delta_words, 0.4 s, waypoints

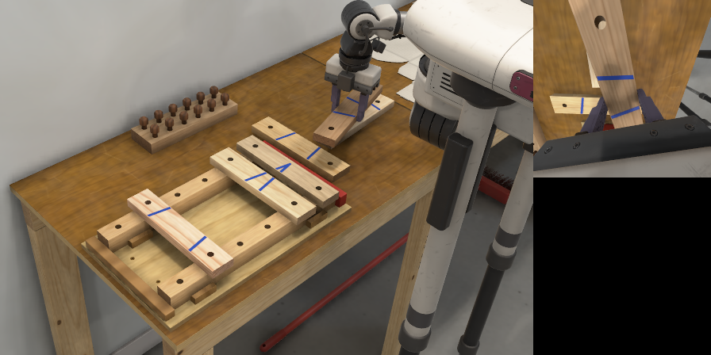R 218 881 1341, 0 100 1, 86 0 -50, 51. Base. Camera 994, 3 63 78, 100 -4 0

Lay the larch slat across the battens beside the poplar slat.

R left 110 near 77 ccw 29 close 11 B500500500
